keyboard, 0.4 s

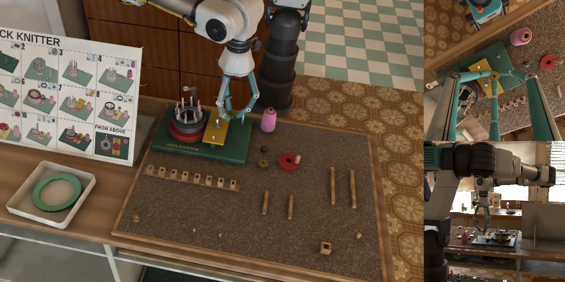R 80 690 761, 0 100 -1, 37 -1 -93, 20, tips 0 -16 199, 14 8 200, -14 8 199. Base. Camera 1583, 3 72 69, 100 -4 0

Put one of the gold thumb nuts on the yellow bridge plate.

> a18 f9 w24 q11 x15 thumb 0 -2 1 index 1 1 1 middle -2 1 1
